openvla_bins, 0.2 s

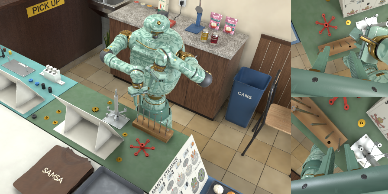R -45 39 1768, 1 85 52, -89 25 -39, 23. L 36 -53 1604, -28 81 52, -46 -59 67, 42. Base. Camera 1356, 6 -77 -63

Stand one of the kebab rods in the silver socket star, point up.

128 128 128 128 128 128 53 128 128 128 128 128 128 97 128 128 128
